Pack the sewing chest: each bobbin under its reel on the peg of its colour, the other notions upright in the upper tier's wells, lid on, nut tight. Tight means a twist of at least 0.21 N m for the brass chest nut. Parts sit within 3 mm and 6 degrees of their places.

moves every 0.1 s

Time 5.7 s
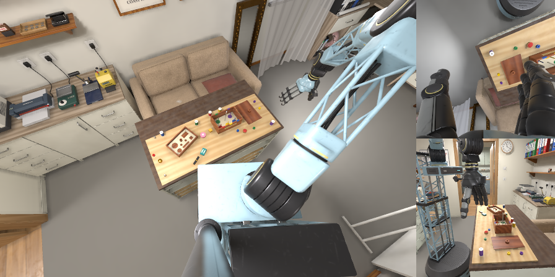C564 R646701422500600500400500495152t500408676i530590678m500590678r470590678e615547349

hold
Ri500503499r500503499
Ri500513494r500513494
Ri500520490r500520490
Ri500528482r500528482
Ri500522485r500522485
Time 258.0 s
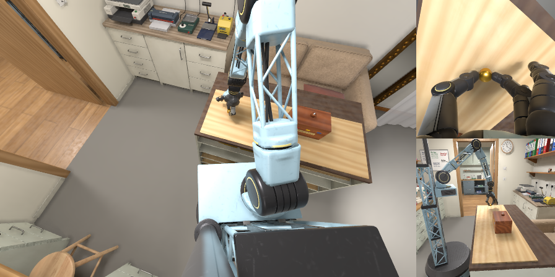C564 R542717412500600501474499597024t500474676i530596675m500522678r470595676e534542366

R561483489499467500500
R560484490500468500500
R557485490500469500500
R556485491499470500500
R555485491499470499500
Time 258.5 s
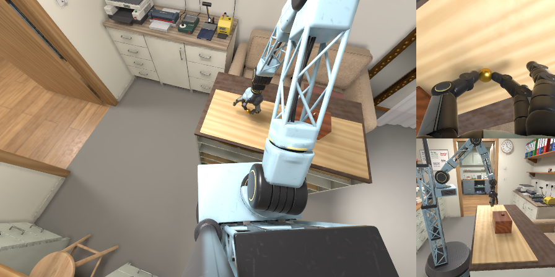C564 R571709407500600500427500568024t500474676i530594676m500522678r470594676e563534361

R554486491500471499500e544491482
R553486490500471500500e544492481
R553487490500471500500
R554487491500471500500
R553487491500472500500
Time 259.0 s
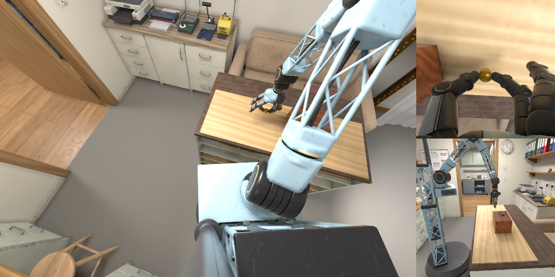C564 R598703402500600500403500523024t500474676i530594676m500522678r470594676e586530350

R553486491499472500500
R553487492500471500500
R553488491500471500500
R553488491500471500500
R554487491500471500500
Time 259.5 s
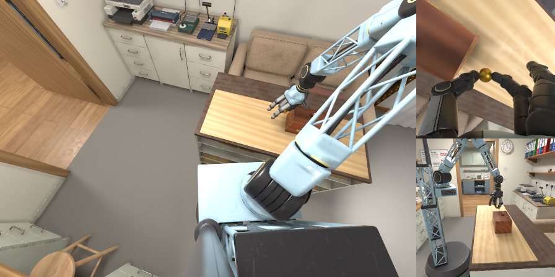C564 R625696398500600500404500472024t500474676i530594676m500522678r470594676e607530336

R555487491500470500500
R557487490500469500500
R559487490500468500500
R560488490500467500500
R558489490500468500500
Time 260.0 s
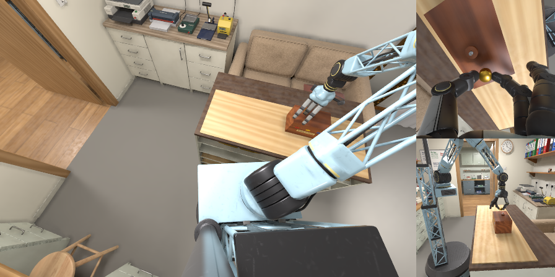C564 R654689392500600499434499425024t500474676i530594676m500522678r470594676e627534320

R546493493501475500500
R530497495501484500500e523513480
R514499498500492499500e515509487
R505500499500497499500e506504494
hold
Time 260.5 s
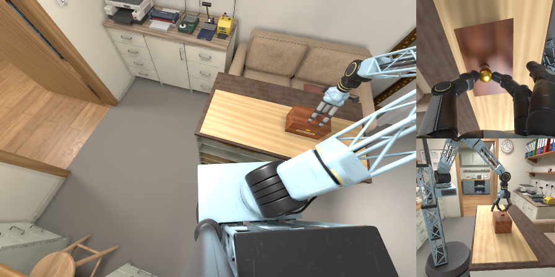C564 R665688390500600500451500413024t500474676i530594676m500522678r470594676e637540311

hold
hold
hold
hold
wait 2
R499503502e504504500
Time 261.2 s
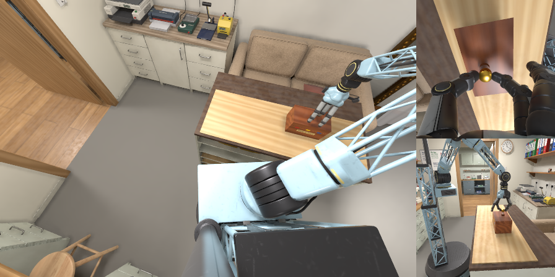C564 R665688391500600500451500413024t500474676i530594676m500522678r470594676e637539311

R499507503e508508500
R499508502e509510499
R500507501e508508497
R500504500
R500504500
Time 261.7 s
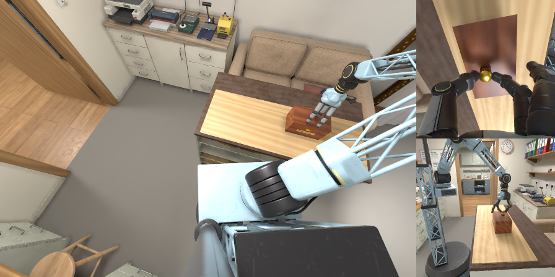C564 R665691391500600500451500413024t500474676i530594676m500522678r470594676e640543310

R500505500
R500505500
R500504500
R500503500
R499503501
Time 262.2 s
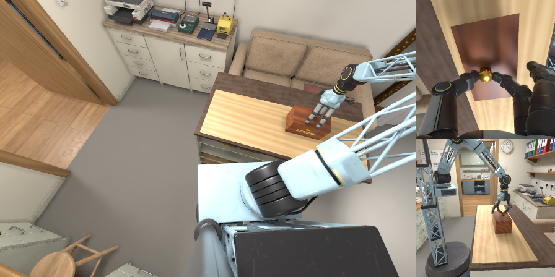C564 R665694391500600500451500413024t500475676i530594676m500522678r470594676e641544311

R499503502
R499504502
R499503501
hold
hold
R500501501500502500500t500505498m500491497
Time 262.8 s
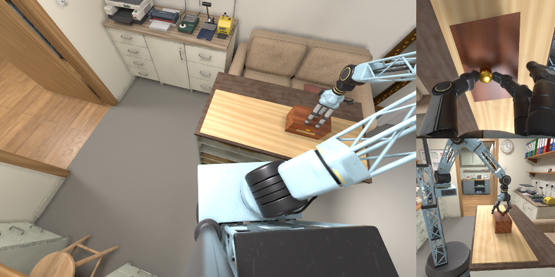C564 R665695392500600500451500413024t500476675i530594676m500522678r470594676e641545312

R500502501500505500500t500506498m500490497
R500501501500513500500
R500501501500522500500m500489497
R500501501500535500500
R500501500500545500500
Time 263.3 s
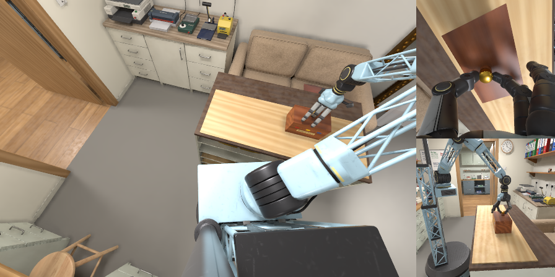C564 R665695392500600500427500431023t500476675i530594676m500523678r470594676e639543315

R500501500500552499500
R500501500500554499500
R500501500500555499500
R500501500500555500500
R500501500500555500500
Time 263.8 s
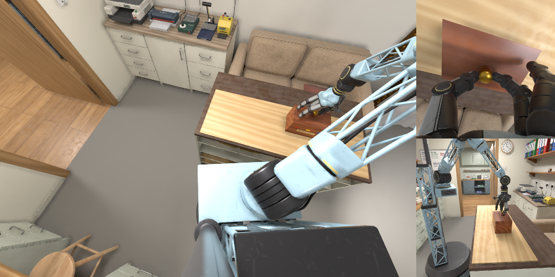C564 R665695392500600500402500517023t500476675i530594676m500522678r470594676e629538324

R499501500500556500500
R499500499500557500500
R499501499500557500500
R499501499500557500500
R499501499499557500500
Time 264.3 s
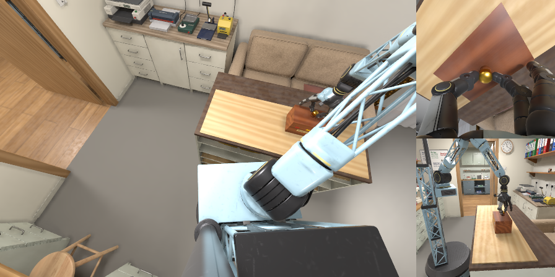C564 R665695392500600501460499592023t500475675i530594676m500522678r470594676e618536333

R499501500499557500500
R499501500499557500500
R498500500500557500500
R498501500500557500500
R498501500500557500500
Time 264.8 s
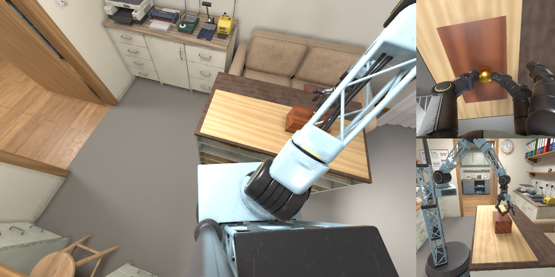C564 R665695391500600501556500583023t500475675i530594676m500522678r470594676e608536343

R498501500499557500500
R498501501499557500500
R498501501500556500500
R498500501500555500500
R498501501500555500500
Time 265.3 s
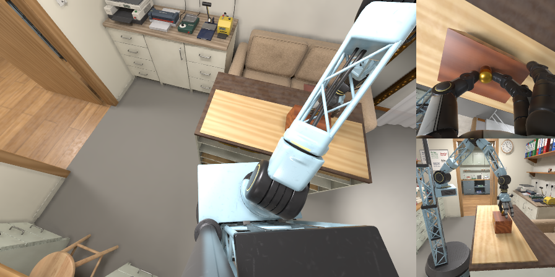C564 R665695391500600500600500499023t500476675i530594676m500522678r470594676e597539353

R499501502500555500500
R499500501500554500500
R499501502500553500500
R499501502500552500500
R499500502500552500500
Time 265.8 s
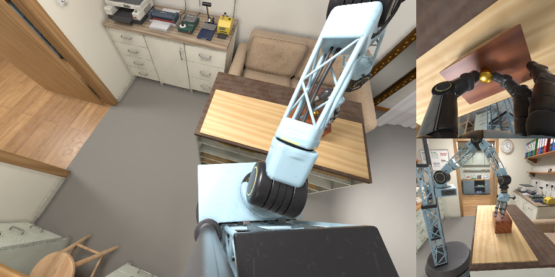C564 R665695392500600500557500418023t500476675i530594676m500523678r470594676e587544363

R500501501500552500500
R500501501500551500500
R500501501500550500500
R500501501500550500500
R500501501500550501500
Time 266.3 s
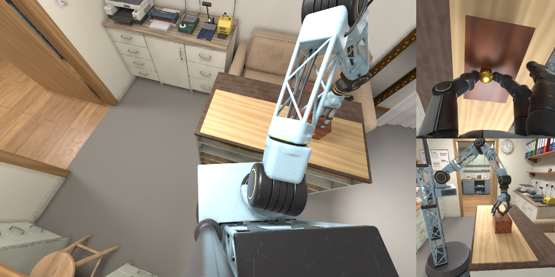C564 R665695392500600500472500404023t500476675i530594676m500523678r470594676e578551371

R500500501500549500500
R500501501500541500500
R500500501500531500500
R500500501500517500500
hold
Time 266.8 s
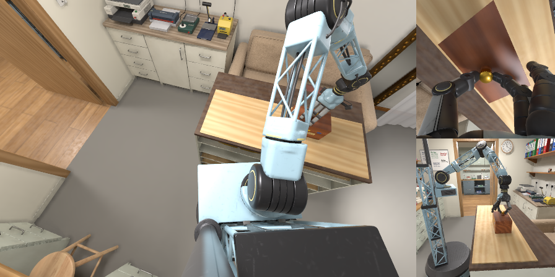C564 R665695392500600500421500438023t500476675i530594676m500523678r470594676e572557376

hold
Rt500504499m500491497
R500501501500497500500t500502500m500496499
Rt500499500m500501500
R500500501500497500500
